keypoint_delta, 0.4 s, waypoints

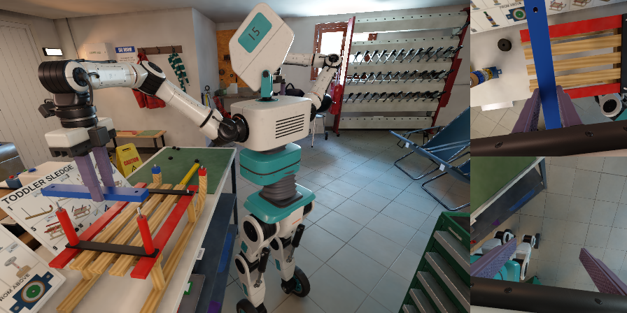R 225 236 1319, 0 100 0, 81 0 59, 128. L -328 270 438, 0 100 0, 15 0 99, 31. Base. Camera 602, -2 40 92, 100 4 0

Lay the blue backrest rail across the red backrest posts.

R500500500 L499513492496500468506499529 B500500500
